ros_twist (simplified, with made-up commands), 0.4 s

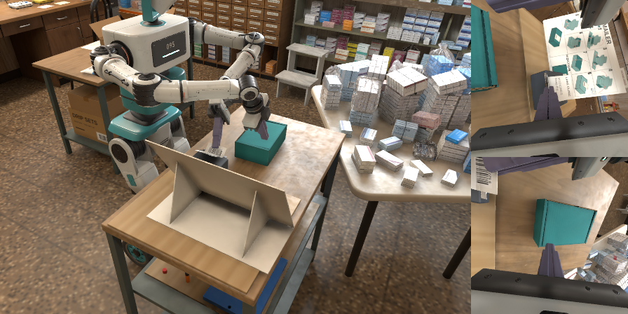R 601 -46 129, 7 46 -89, -11 89 45, 0. L 467 -166 104, 37 -76 -53, 1 -56 83, 0. Base. Camera 1050 -1058 811, -40 71 -58, 86 51 3

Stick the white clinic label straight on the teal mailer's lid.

right_twist: {linear: {x: 0.000, y: 0.000, z: 0.000}, angular: {x: 0.00, y: 0.00, z: 0.00}}
right_gripper: {position: 0.000}
left_twist: {linear: {x: 0.000, y: -0.004, z: 0.016}, angular: {x: 0.00, y: 0.00, z: 0.00}}
left_gripper: {position: 0.000}
cmd_vel: {linear: {x: 0.000, y: 0.000}, angular: {z: 0.000}}
